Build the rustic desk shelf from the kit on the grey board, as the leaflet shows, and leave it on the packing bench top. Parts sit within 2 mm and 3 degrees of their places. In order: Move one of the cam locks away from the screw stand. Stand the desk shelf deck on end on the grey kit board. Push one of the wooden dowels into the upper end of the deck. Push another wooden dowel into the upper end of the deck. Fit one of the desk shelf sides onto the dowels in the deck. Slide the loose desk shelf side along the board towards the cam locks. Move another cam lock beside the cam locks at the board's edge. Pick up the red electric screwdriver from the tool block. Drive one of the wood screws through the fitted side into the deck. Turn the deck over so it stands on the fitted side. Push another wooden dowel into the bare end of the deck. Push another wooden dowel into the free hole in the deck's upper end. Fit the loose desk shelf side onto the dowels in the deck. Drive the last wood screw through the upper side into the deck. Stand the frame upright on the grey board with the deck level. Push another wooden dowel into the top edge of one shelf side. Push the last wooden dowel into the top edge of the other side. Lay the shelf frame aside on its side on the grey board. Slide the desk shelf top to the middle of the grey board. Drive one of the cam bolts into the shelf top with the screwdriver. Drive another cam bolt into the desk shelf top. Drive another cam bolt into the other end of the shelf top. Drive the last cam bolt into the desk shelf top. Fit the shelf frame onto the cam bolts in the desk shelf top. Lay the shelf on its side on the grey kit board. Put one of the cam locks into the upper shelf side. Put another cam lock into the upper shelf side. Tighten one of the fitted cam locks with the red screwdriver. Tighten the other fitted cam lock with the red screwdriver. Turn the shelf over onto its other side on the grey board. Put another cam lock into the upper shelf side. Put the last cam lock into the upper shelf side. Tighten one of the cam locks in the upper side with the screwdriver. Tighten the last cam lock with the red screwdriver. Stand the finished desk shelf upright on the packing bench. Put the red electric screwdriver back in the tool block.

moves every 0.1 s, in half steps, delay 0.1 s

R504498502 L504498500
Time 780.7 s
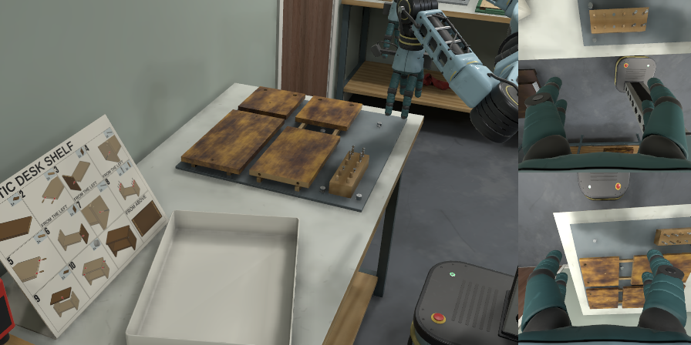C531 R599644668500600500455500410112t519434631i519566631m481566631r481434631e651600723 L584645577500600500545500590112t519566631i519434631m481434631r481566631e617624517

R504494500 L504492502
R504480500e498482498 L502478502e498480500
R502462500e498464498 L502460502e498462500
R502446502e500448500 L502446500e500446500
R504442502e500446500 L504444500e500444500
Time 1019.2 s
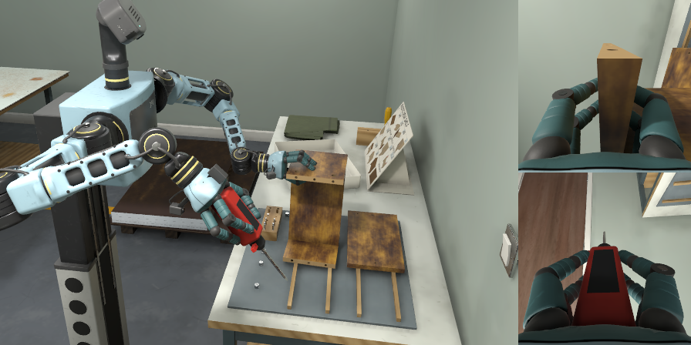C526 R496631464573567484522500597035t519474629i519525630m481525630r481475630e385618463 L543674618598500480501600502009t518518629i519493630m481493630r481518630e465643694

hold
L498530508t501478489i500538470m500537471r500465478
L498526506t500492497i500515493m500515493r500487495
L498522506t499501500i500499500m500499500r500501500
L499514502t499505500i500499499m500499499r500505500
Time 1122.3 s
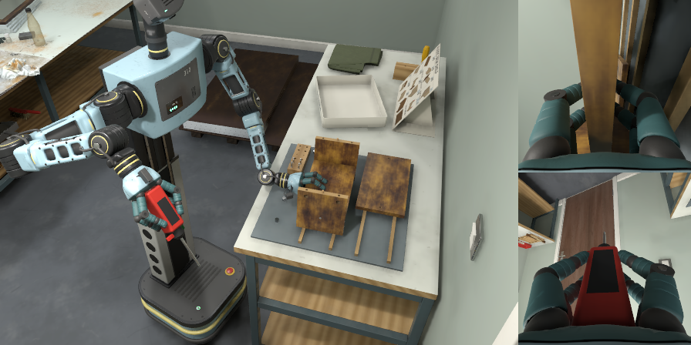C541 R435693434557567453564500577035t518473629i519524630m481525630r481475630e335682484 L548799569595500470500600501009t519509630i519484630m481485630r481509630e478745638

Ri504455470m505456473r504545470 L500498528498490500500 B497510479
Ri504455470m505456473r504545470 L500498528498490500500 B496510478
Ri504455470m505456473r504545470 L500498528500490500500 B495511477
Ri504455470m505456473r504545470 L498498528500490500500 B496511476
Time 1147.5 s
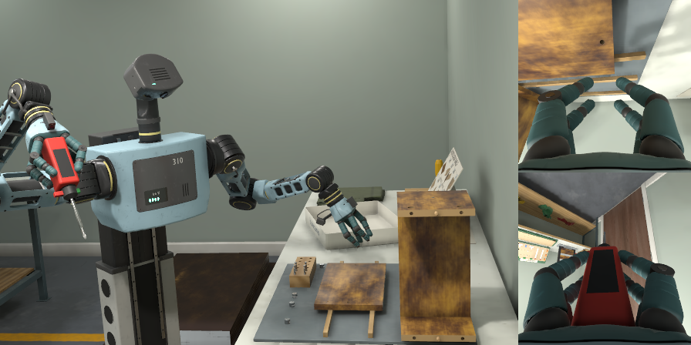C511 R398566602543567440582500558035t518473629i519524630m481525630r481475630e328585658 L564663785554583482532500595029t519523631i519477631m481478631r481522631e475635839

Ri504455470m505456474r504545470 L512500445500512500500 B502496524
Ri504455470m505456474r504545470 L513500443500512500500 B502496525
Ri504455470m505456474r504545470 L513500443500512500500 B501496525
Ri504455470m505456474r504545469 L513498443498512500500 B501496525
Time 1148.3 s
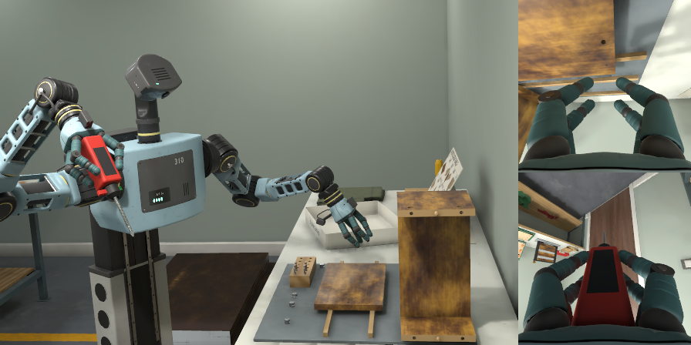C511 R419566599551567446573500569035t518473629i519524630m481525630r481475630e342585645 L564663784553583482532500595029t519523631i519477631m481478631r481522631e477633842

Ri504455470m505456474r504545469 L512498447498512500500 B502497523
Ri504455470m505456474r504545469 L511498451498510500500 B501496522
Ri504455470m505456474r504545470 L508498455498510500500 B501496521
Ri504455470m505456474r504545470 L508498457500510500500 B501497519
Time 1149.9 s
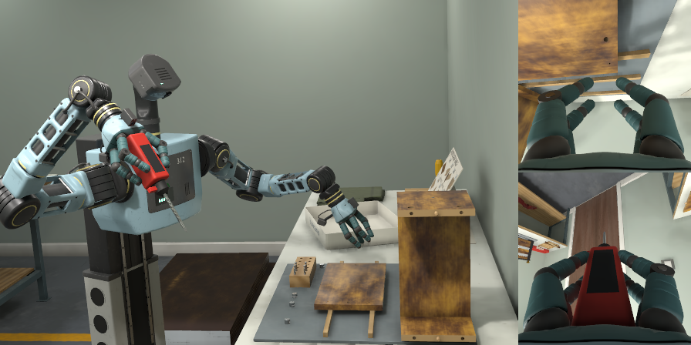C511 R439566600557567453563500578035t518473629i519524630m481525630r481475630e356585635 L564663783553582482533500594029t519523631i519477631m481478631r481522631e480630845

Ri504455470m505456474r504545469
Ri504455470m505456474r504545469
Ri504455470m505456474r504545469
Ri504455470m505456474r504545469
Ri504455470m505456474r504545469
Ri504455470m505456474r504545469
Ri504455470m505456474r504545469
Ri504455470m505456474r504545469
Ri504455470m505456474r504545469
Ri504455470m505456474r504545469 L500500500
Ri504455470m505456474r504545469 B500500501
Ri504455470m505456474r504545469 L501498496500502500500 B500500503
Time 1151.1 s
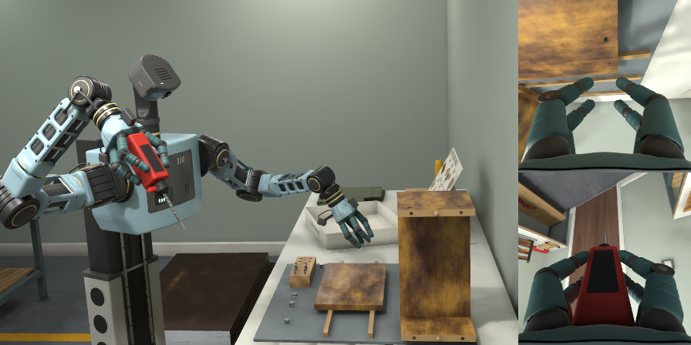C511 R439566600557567453563500578035t518473629i519524630m481525630r481475630e356585635 L564663782553583482533500594029t519523631i519477631m481478631r481522631e480630845

Ri504455470m505456474r504545469 L499498494 B500499504
Ri504455470m505456474r504545469 L500498492 B500499505
Ri504455470m505456474r504545469 L500500490500502500500 B500499505
Ri504455470m505456474r504545469 L501500488 B501499506
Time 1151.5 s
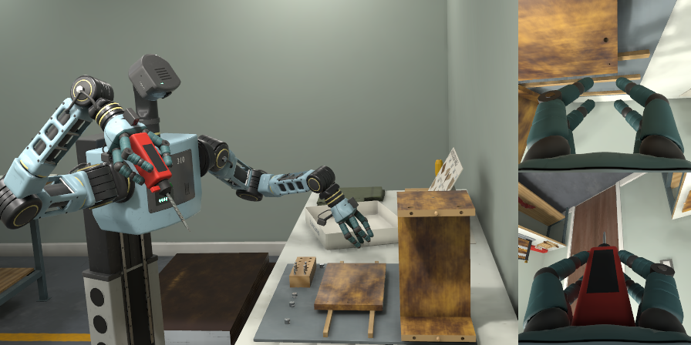C511 R441566600558567454562500579035t518473629i519524630m481525630r481475630e358585634 L564663783553583482533500595029t519523631i519477631m481478631r481522631e480630845

Ri504455470m505456474r504545469 L503500486500504500500 B501499507
Ri504455470m505456474r504545469 L504498484498504500500 B501499508
Ri504455470m505456474r504545469 L504498480498506500500 B500499509
Ri504455470m505456474r504545469 L502498480 B500498510
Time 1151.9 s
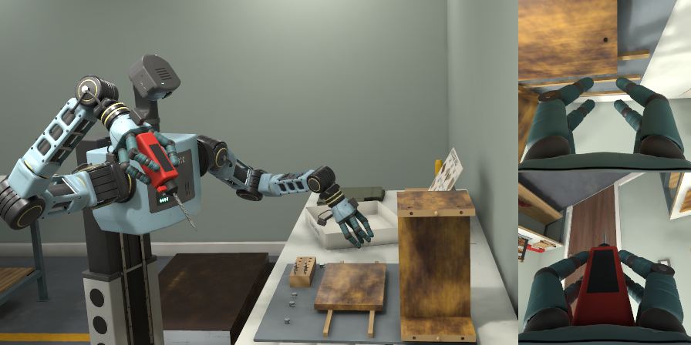C511 R445566600559567456560500580035t518473629i519524630m481525630r481475630e361585633 L564663783553583482533500595029t519523631i519477631m481478631r481522631e480629845

Ri504455470m505456474r504545469 L503498478500506500500 B500498511
Ri504455470m505456474r504545469 L505498477500506500500 B501498511
Ri504455470m505456474r504545469 L506500473500506500500 B501498512
Ri504455470m505456474r504545469 L507500471500506500500 B501498513
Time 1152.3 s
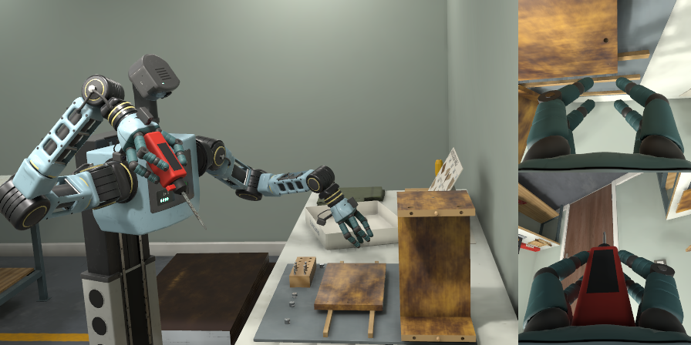C511 R449566601560567457558500582035t518473629i519524630m481525630r481475630e364585631 L564663782553583482533500594029t519523631i519477631m481478631r481522631e480629845

Ri504455470m505456474r504545469 L507500469500506500500 B501498515
Ri504455470m505456474r504545469 L505498468500508500500 B501498515
Ri504455470m505456474r504545469 L507500469498508500500 B501498516
Ri504455470m505456474r504545469 L506498464498508500500 B501498516
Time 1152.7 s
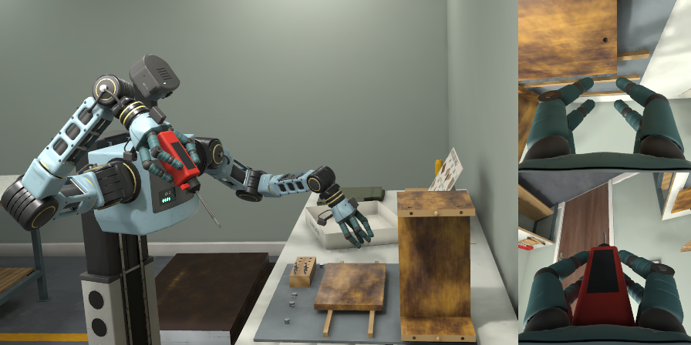C511 R456566602562567460554500584035t518473629i519524630m481525630r481475630e369585628 L564663783553583482532500595029t519523631i519477631m481478631r481522631e480630844

Ri504455470m505456474r504545469 L506498463498508500500 B501497517
Ri504455470m505456474r504545469 L509498461500510500500 B501497518
Ri504455470m505456474r504545469 L509498459500510500500 B501497519
Ri504455470m505456474r504545469 L508498457500510500500 B501497520
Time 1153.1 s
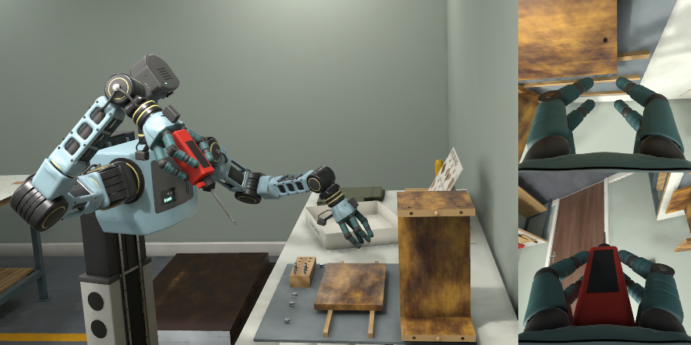C511 R463566603564567463550500587035t518473629i519524630m481525630r481475630e376585625 L564663783553583482533500595029t519523631i519477631m481478631r481522631e479632843

Ri504455470m505456474r504545469 L508500457498510500500 B501497520
Ri504455470m505456474r504545469 L508500455498510498500 B501497521
Ri504455470m505456474r504545469 L511498453500510498500 B501497521
Ri504455470m505456474r504545469 L511498453500510500500 B501497522
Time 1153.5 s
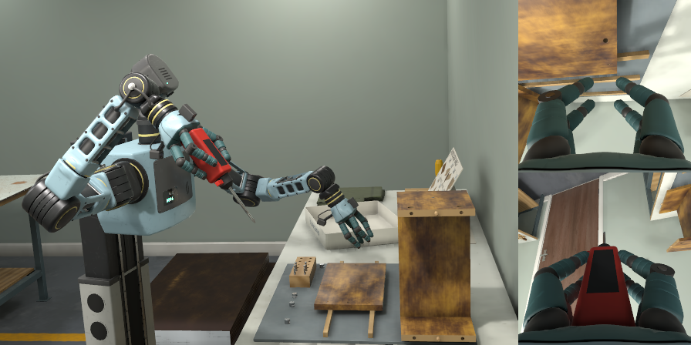C511 R472566606566567467544500590035t518473629i519524630m481525630r481475630e383585622 L564663783554582482532500595029t519523631i519477631m481478631r481522631e477634841

Ri504455470m505456474r504545469 L509498451500512500500 B501497522
Ri504455470m505456474r504545469 L510498449498512500500 B501497523
Ri504455470m505456474r504545469 L510498447498512500500 B501496523
Ri504455470m505456474r504545469 L510498447500512500500 B501496524
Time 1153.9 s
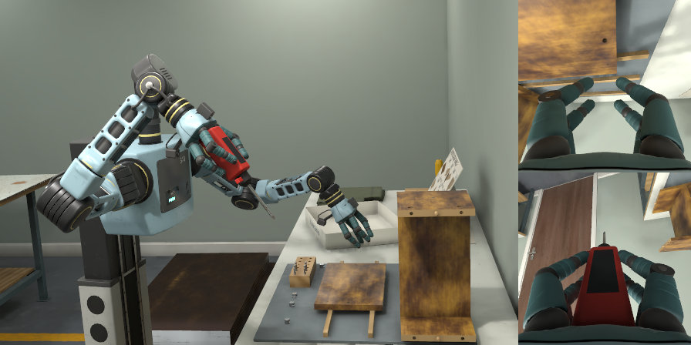C511 R481566609568567471539500592035t518473629i519524630m481525630r481475630e391585620 L564663783553583482533500595029t519523631i519477631m481478631r481522631e476635839

Ri504455470m505456474r504545469 L510500447500512500500 B501496524
Ri504455470m505456474r504545469 L510500445500512500500 B502496525
Ri504455470m505456474r504545469 L512500445498512500500 B502496525
Ri504455470m505456474r504545469 L513498443498512500500 B502496525
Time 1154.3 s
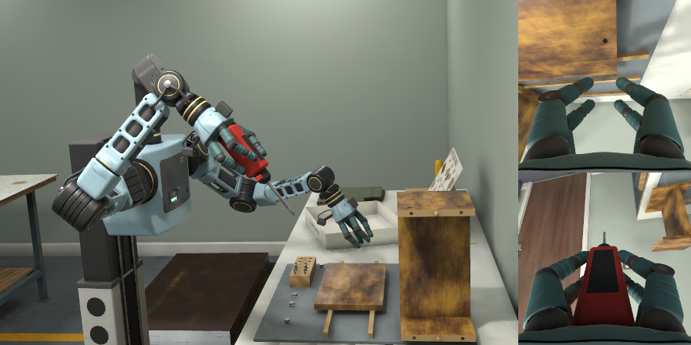C511 R490566613570567476532500595035t518473629i519524630m481525630r481475630e401585618 L564663783553583482533500595029t519523631i519477631m481478631r481522631e474636836

Ri504455470m505456474r504545469 L513498443498512498500 B501497526
Ri504455470m505456474r504545469 L511498443500512498500 B501496526
Ri504455470m505456474r504545469 L509498441500514498500 B501496526
Ri504455470m505456474r504545469 L511498441500514500500 B502496526
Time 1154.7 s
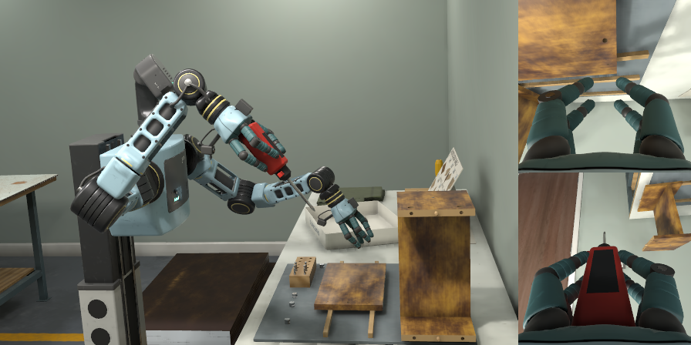C511 R500566618572567481525500597035t518473629i519524630m481525630r481475630e410585616 L564663783553583482533500595029t519523631i519477631m481478631r481522631e472637833

Ri504455470m505456474r504545469 L512498439500514500500 B502496527
Ri504455470m505456474r504545469 L514500440500512500500 B501496527
Ri504455470m505456474r504545469 L512498439498512500500 B501496527
Ri504455470m505456474r504545469 L509496441498512500500 B501496527
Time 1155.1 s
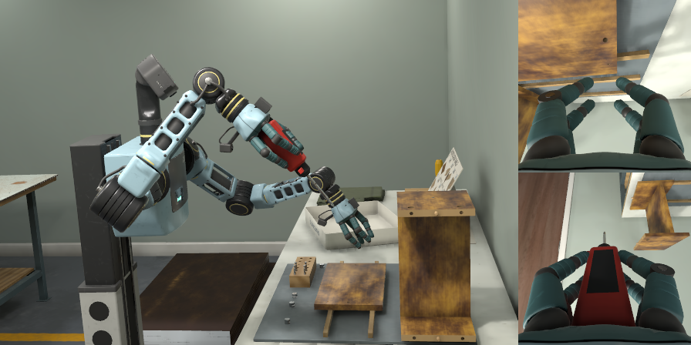C511 R510567624573567487517500598035t518473629i519524630m481525630r481475630e420585615 L564663783553583482532500595029t519523631i519477631m481478631r481522631e471637830

Ri504455470m505456474r504545469 L509498441498514500500 B502496527
Ri504455470m505456474r504545469 L512500439500514500500 B502496527
Ri504455470m505456474r504545469 L512500439500514500500 B502496527
Ri504455470m505456474r504545469 L511498441500514500500 B501496527
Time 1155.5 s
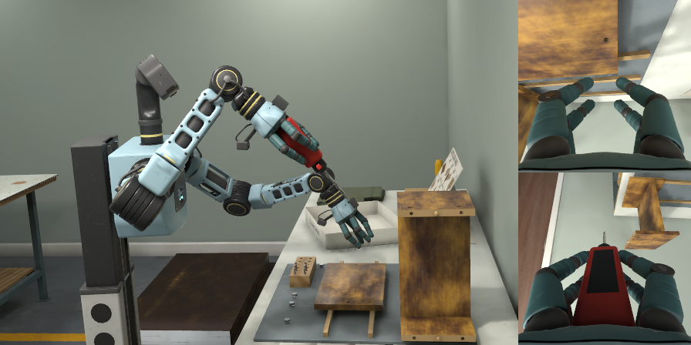C511 R520566631574567493510500600035t518473629i519524630m481525630r481475630e431585615 L565663782553583482533500594029t519523631i519477631m481478631r481522631e469636827

Ri504455470m505456474r504545469 L511498441500512500500 B501496527
Ri504455470m505456474r504545469 L509496441498512498500 B501496527
Ri504455470m505456474r504545469 L511498441498512498500 B502496527
Ri504455470m505456474r504545469 L511498441498514500500 B502496526
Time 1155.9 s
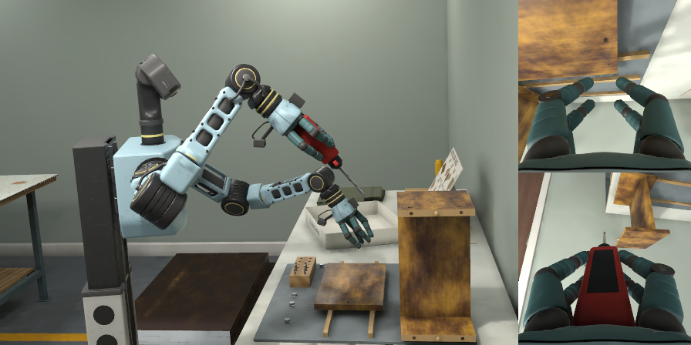C511 R528566638574567498502500600035t518473629i519524630m481525630r481475630e441585616 L564663783553583482532500595029t519523631i519477631m481478631r481522631e467635825

Ri504455470m505456474r504545469 L511498441500514500500 B502496526
Ri504455470m505456474r504545469 L511498441500514500500 B501496526
Ri504455470m505456474r504545469 L509498443500512498500 B501496526
Ri504455470m505456474r504545469 L509498443500512500500 B501496525
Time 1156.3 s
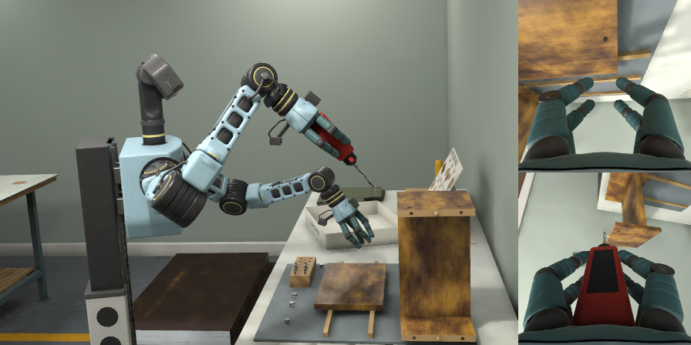C511 R537567646574567504495500600035t518473629i519524630m481525630r481475630e451585617 L565663782553583482533500594029t519523631i519477631m481478631r481522631e466633822

Ri504455470m505456474r504545469 L509498445500512500500 B501496525
Ri504455470m505456474r504545469 L510498445500512500500 B501496524
Ri504455470m505456474r504545469 L510498447500512500500 B502497524
Ri504455470m505456474r504545469 L510498447498512500500 B502497524
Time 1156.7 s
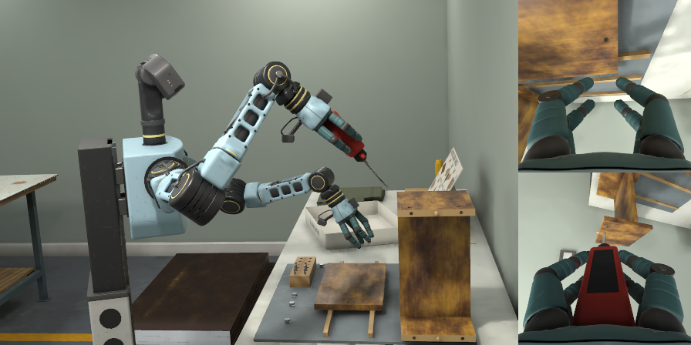C511 R543566654573567509488500599035t518473629i519524630m481525630r481475630e460585619 L564663782553583482533500594029t519523631i519477631m481478631r481522631e464632819

Ri504455470m505456474r504545469 L510498449498510500500 B501497524
Ri504455470m505456474r504545469 L507498450498510498500 B501496523
Ri504455470m505456474r504545469 L508496448500510498500 B501496522
Ri504455470m505456474r504545469 L507496450500512498500 B501496521
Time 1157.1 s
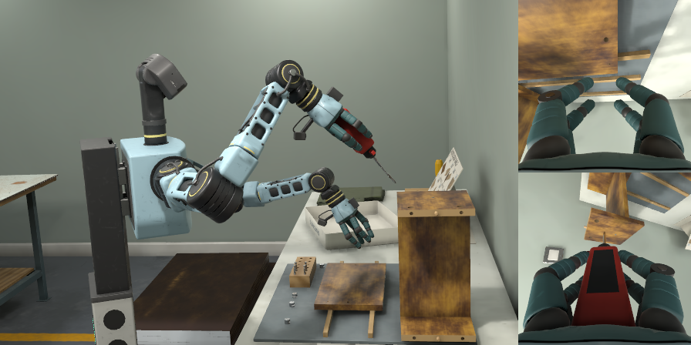C511 R549566662573567514481500598035t518473629i519524630m481525630r481475630e469585622 L564663782553582482533500595029t519523631i519477631m481478631r481522631e463630816

Ri504455470m505456474r504545469 L509498451500512500500 B501497521
Ri504455470m505456474r504545469 L506498454500510500500 B501497520
Ri504455470m505456474r504545469 L507498459500508500500 B501497520
Ri504455470m505456474r504545469 L505498458500508500500 B501497519
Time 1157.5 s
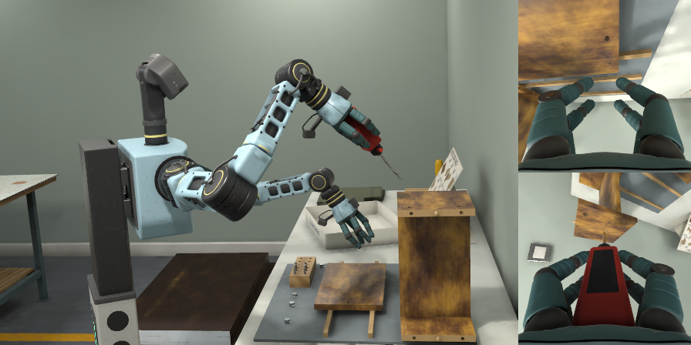C511 R554566669572567518475500597035t518473629i519524630m481525630r481475630e476585624 L565663782553583482533500594029t519523631i519477631m481478631r481522631e462628813

Ri504455470m505456474r504545469 L505498458500510500500 B501498519
Ri504455470m505456474r504545469 L505498460500510500500 B501498518
Ri504455470m505456474r504545469 L507498461498508500500 B501497517
Ri504455470m505456474r504545469 L506498464498508500500 B501497516
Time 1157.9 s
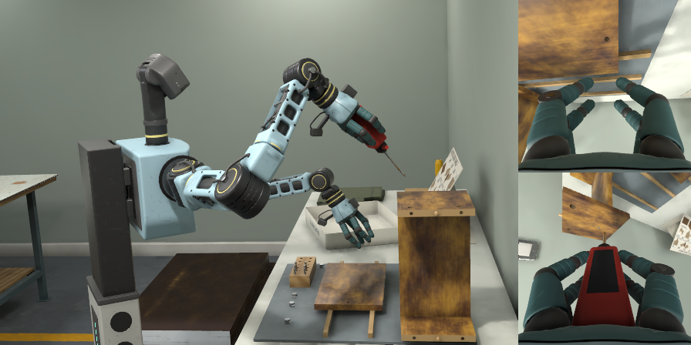C511 R558566676571567522470500596035t518473629i519524630m481525630r481475630e482585627 L565663782553583481533500594029t519523631i519477631m481478631r481522631e461626811

Ri504455470m505456474r504545469 L506498464500508498500 B501498515
Ri504455470m505456474r504545469 L504498466500508498500 B501498515
Ri504455470m505456474r504545469 L503498470500506498500 B501498514
Ri504455470m505456474r504545469 L502498472500506500500 B501498513
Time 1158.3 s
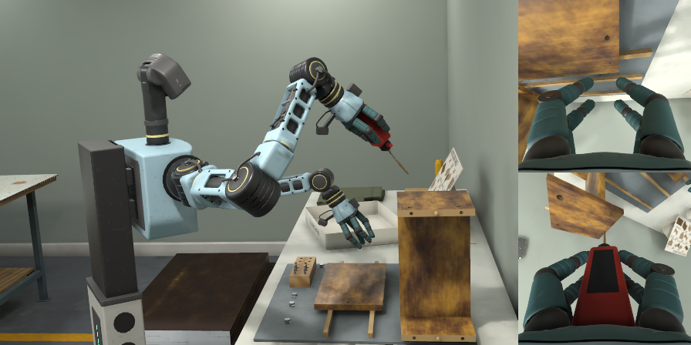C511 R561566682570567525466500594035t518473629i519524630m481525630r481475630e488585630 L565663782553582481533500594029t519523631i519477631m481478631r481522631e460624809

Ri504455470m505456474r504545469 L502498472500506500500 B501498512
Ri504455470m505456474r504545469 L502496474500506500500 B500498511
Ri504455470m505456474r504545469 L501498476 B500498510
Ri504455470m505456474r504545469 L501496478500504500500 B500499509
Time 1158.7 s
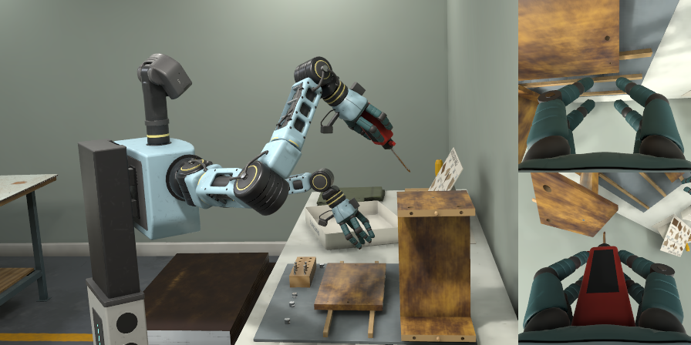C511 R564567686569567527463500593035t518473629i519524630m481525630r481475630e491585632 L565663781553583481534500594029t519523631i519477631m481478631r481522631e460623807

Ri504455470m505456474r504545469 L500498482500504500500 B501499509
Ri504455470m505456474r504545469 L502498484 B501499508
Ri504455470m505456474r504545469 L501498486500504500500 B501499507
Ri504455470m505456474r504545469 L499498487 B500499506
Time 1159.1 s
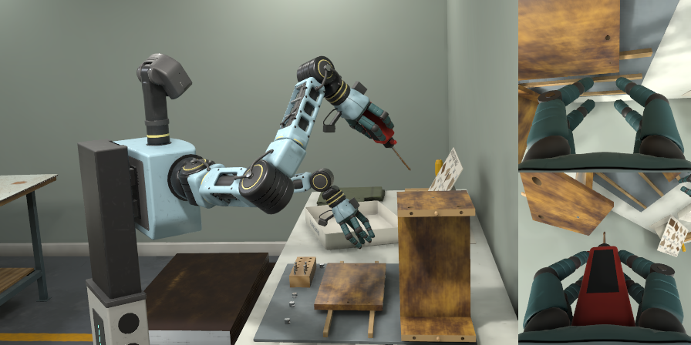C511 R565566689568567528461500592035t518473629i519524630m481525630r481475630e494585633 L565663782553583481533500594029t519523631i519477631m481478631r481522631e460621806

Ri504455470m505456474r504545469 L497496487 B500499505
Ri504455470m505456474r504545469 L496498491498502500500 B500499504
Ri504455470m505456474r504545469 L497498493 B500500503
Ri504455470m505456474r504545469
